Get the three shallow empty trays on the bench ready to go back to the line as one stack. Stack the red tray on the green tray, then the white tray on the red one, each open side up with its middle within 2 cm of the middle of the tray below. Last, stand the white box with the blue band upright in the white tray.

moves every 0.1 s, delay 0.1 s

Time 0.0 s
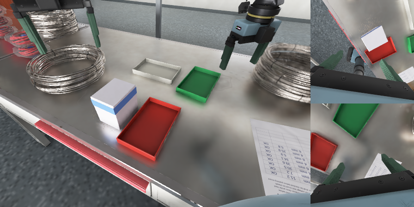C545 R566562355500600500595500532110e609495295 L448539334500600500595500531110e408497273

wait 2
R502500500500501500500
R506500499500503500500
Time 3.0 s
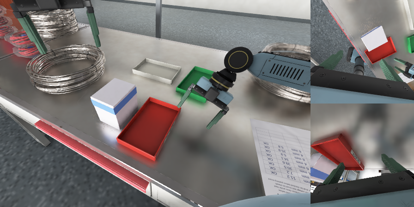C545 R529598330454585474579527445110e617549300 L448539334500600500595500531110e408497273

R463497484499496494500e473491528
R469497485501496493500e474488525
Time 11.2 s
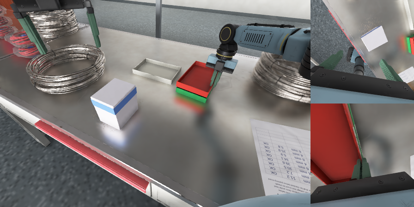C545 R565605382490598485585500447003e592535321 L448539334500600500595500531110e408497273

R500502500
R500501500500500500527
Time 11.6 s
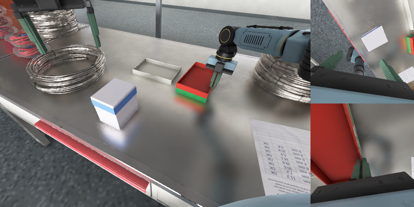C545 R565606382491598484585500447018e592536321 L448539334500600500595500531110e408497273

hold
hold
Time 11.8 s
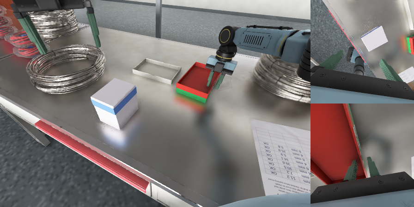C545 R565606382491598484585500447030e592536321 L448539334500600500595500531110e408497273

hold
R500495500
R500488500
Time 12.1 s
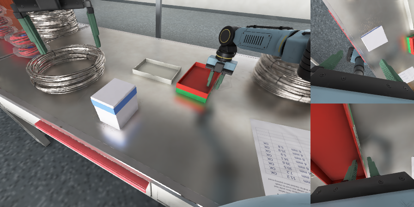C545 R565606382490598485585500447030e592536321 L448539334500600500595500531110e408497273

R497477501501497499500
R494471503502493499500
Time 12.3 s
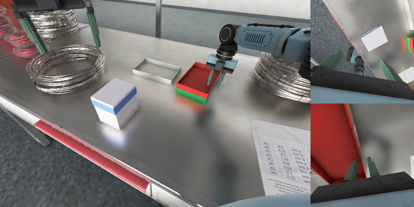C545 R565603382490598485585500447030e592535321 L448539334500600500595500531110e408497273

R485476507505486497500e492485503
R477487511509479496503e488488506
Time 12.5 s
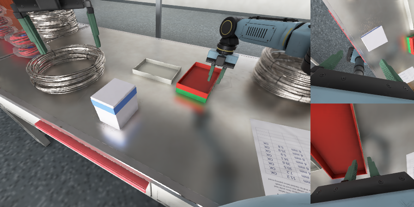C545 R564597383492599486587500451030e592532321 L448539334500600500595500531110e408497273

R473494514510475496500e487493504
R473498514510475497500e487497505
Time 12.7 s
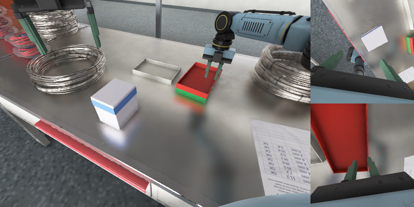C545 R557594386498600493595500470033e588529322 L448539334500600500595500531110e408497273

R472499514511475498500e489497504
R471498514512474499503
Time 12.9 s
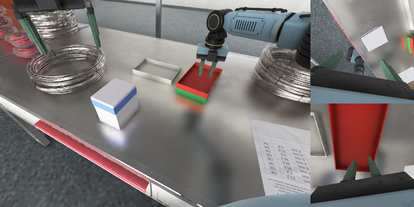C545 R553593388500600498599500484033e586528323 L448539334500600500595500531110e408497273

R471499514511474501500
R471499514511475502500
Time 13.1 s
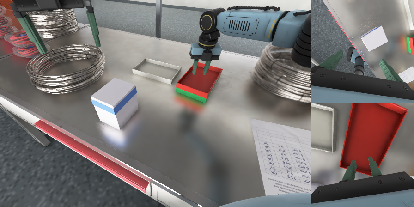C545 R545592392500600509600500509036e584528324 L448539334500600500595500531110e408497273

R471500514511475502500
R470499514511475503504
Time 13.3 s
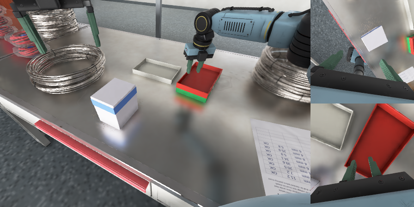C545 R540593394496599515597500523036e583528324 L448539334500600500595500531110e408497273

R469499513510475505500
R468499513509475506500e491504503
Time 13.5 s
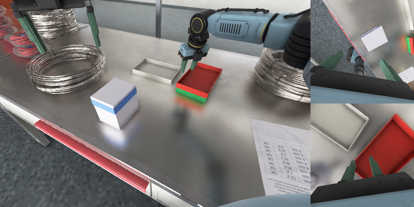C545 R533592397491597521591500541040e581529325 L448539334500600500595500531110e408497273

R469500512509475507500
R469501512509475507504
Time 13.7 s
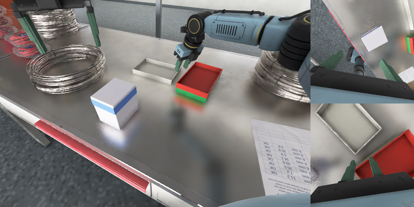C545 R524593401480594526579500561040e578532326 L448539334500600500595500531110e408497273

R471505511507476507500
R473508509506479507500
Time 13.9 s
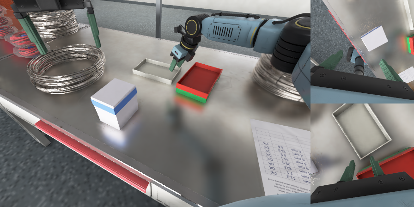C545 R518593403470591527566500575044e575535327 L448539334500600500595500531110e408497273

R478512507505483506500
R485515505503488505500
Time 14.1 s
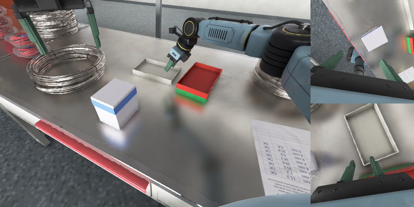C545 R512595405461589525554500584044e571539328 L448539334500600500595500531110e408497273

R492514503502493503500
R497511501501497501500
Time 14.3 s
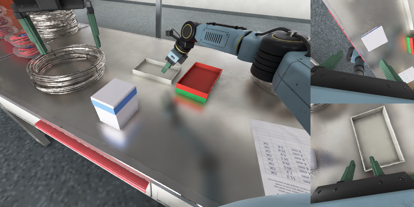C545 R510599406456587523547501588044e569542328 L448539334500600500595500531110e408497273

R499506500
hold
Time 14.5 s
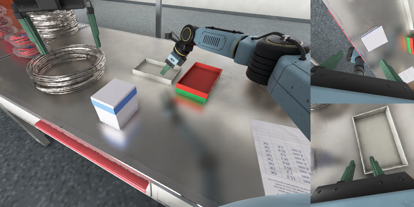C545 R509601406456587523546500589044e568543328 L448539334500600500595500531110e408497273

R500500500
hold
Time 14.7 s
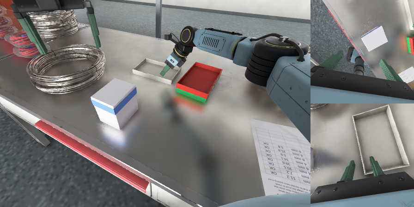C545 R509601406456587523546500589044e568543328 L448539334500600500595500531110e408497273

hold
R500502500
R499505500
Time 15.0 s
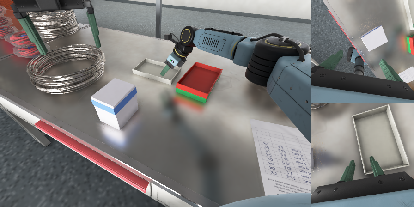C545 R509601406456587523546500589044e568543328 L448539334500600500595500531110e408497273

R499510499500499500500
R499514498
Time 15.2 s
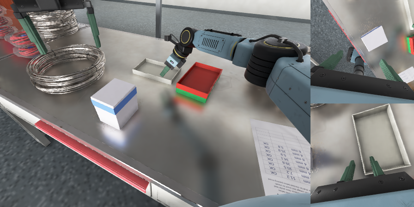C545 R509603406456587523545500589044e568544328 L448539334500600500595500531110e408497273

R499516499
R499515500501499500500
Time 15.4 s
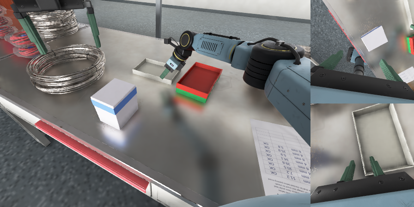C545 R508607405455587522545500589044e567546328 L448539334500600500595500531110e408497273

R500513500
R500511499500500500500
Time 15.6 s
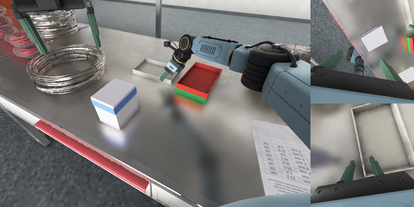C545 R508609405455587523544500590044e567547327 L448539334500600500595500531110e408497273

R500507500
R500504500
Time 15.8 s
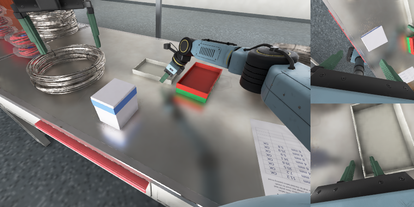C545 R508611405455587523545500589044e566549327 L448539334500600500595500531110e408497273

R500502500
R500501500
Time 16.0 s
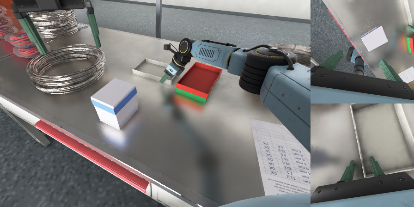C545 R508612405455587523545500589044e566549327 L448539334500600500595500531110e408497273

hold
hold
R500500500500500500460
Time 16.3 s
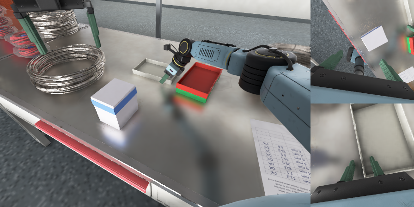C545 R508612405455587523545500589044e566549327 L448539334500600500595500531110e408497273

R500500500500500500460
R500500500500500500464
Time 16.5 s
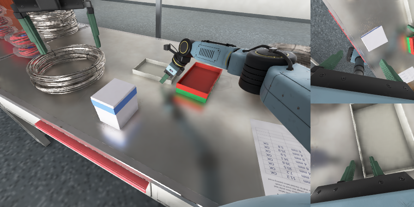C545 R508612405455587523545500589036e566549327 L448539334500600500595500531110e408497273

hold
hold
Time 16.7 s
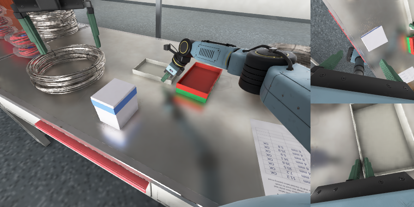C545 R508612405455587523545500589004e566549327 L448539334500600500595500531110e408497273

hold
R500497500
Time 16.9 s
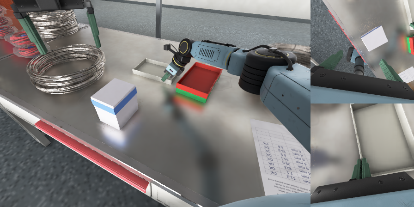C545 R508612405455587523545500589003e566549327 L448539334500600500595500531110e408497273

R500492500
R500481500e506487501
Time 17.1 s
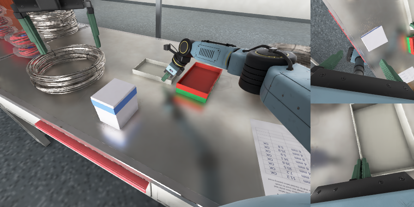C545 R508612405455587522545500589003e566549327 L448539334500600500595500531110e408497273

R500469500e509481501
R501458500501503501500e514476500
